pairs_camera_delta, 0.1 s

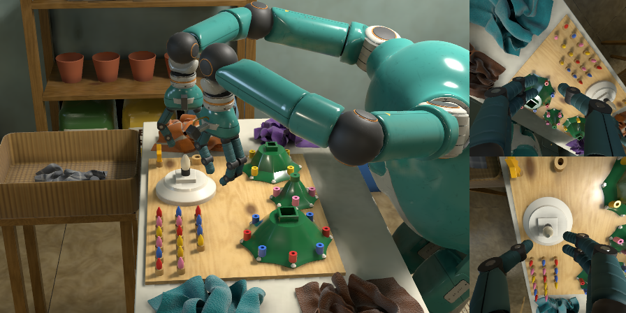R -120 -38 1791, -1 88 47, 99 -4 9, 47, tips 0 -32 145, 12 32 147, -12 31 147. L -31 30 1492, -1 87 49, -72 -35 60, 31, tips 0 25 145, 12 -24 147, -12 -23 146. Base. Camera 1714, 1 -88 -47

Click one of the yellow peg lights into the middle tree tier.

R: position x=+0 y=+0 z=+0 grip=+1 thumb thumb_x=+0 thumb_y=+0 thumb_z=+0 index index_x=+0 index_y=+0 index_z=+0 middle middle_x=+0 middle_y=+0 middle_z=+0 | L: position x=-3 y=-2 z=+4 rotation rx=-1.2 ry=-0.6 rz=+0.2 grip=+1 thumb thumb_x=+0 thumb_y=+0 thumb_z=+0 index index_x=+0 index_y=+0 index_z=+0 middle middle_x=+0 middle_y=+0 middle_z=+0 | base forward=+0 left=+0 turn_left=+0.0
